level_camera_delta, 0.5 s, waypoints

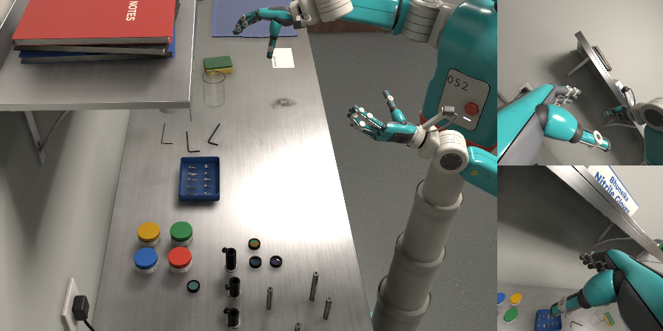R 16 558 918, -49 86 -18, -79 -35 50, 63, tips 10 -8 81, 14 69 82, 3 70 83, -8 70 80, -19 69 68. L 219 592 783, -55 -41 73, 80 0 60, 63, tips 10 8 81, 14 -69 82, 3 -70 83, -8 -70 80, -19 -69 68. Camera 1114, 1 69 72, 100 -1 0

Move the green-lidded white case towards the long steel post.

R499630500 L500631499
